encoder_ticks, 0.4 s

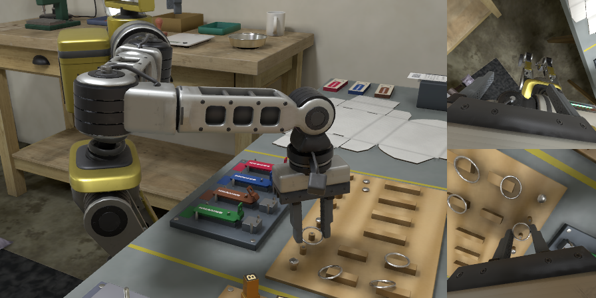R joints 82 112 -87 107 -89 80 -89, 263 -550 28, 9 -1 -100, -99 9 -9, 36. L joints 14 130 44 127 -23 100 -124, 180 214 303, 0 0 -100, 0 -100 0, 110. Torso joints 423. Base. Camera -52 -1162 457, 24 89 -39, 96 -26 0
2986,3318,1058,3268,1038,2961,1032,36,2203,3523,2545,3497,1791,3184,638,110,423,0,0,2048

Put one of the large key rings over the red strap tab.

3026,3304,1145,3308,1060,3085,1033,32,2203,3523,2546,3496,1791,3185,638,110,423,0,0,2048
